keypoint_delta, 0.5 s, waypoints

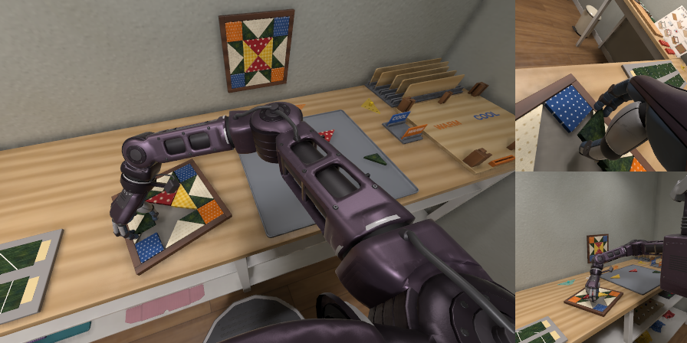R -276 465 201, 1 100 -1, -67 0 -75, 43, tips 13 10 105, 20 66 105, 5 65 106, -8 35 52, -18 34 47. Base. Head -17 52. Camera 518, 0 78 62, 100 0 0

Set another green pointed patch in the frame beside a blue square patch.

R494510497489501492510501513t500503500i500499500m500498500r500500500l500500500 B500500500
